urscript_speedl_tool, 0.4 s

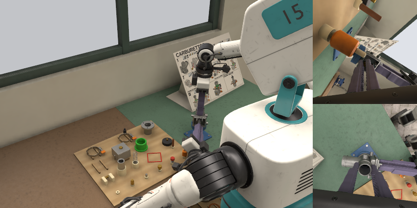R 189 772 1126, -1 100 0, -16 0 -99, 34. L 180 826 1067, 16 0 99, -64 -76 10, 7. Base. Camera 914, 0 55 83, 100 -1 0

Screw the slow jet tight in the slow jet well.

speedl(in_tool([0.000, 0.000, 0.000, 0.00, 0.00, 0.00]), a=5) # right
rq_move(255) # right
speedl(in_tool([0.000, -0.001, 0.000, -0.01, 0.00, 0.77]), a=5) # left
rq_move(255) # left
set_base([0.000, 0.000, 0.000])
